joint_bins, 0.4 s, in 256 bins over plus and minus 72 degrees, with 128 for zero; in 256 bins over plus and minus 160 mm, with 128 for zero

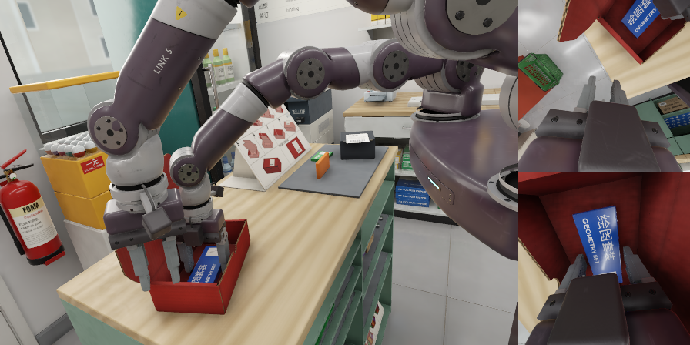R joints -26 82 -8 53 -1 51 -65, 575 52 21, 4 0 -100, 100 3 4, 70. L joints 5 51 -7 89 0 41 -65, 558 230 146, 8 0 -100, -86 -50 -7, 30. Torso joints 783. Base. Camera 304 557 432, 23 -90 -37, -97 -19 -14

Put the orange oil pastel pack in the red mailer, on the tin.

129 108 129 145 129 128 126 190 128 128 128 128 128 128 128 83 128 128 128 128
